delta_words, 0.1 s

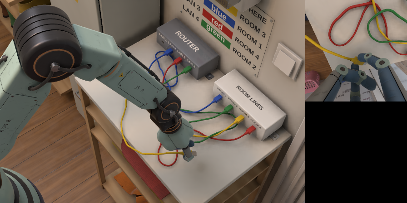R 85 1082 596, 27 96 1, 96 -27 5, 21, tips 0 28 102, 13 5 147, -13 4 147. Base. Camera 1149, 0 82 58, 100 0 0

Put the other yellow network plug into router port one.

R left 5 away 19 ccw 12 close 15t500500499i488498495m511497495 B500500500
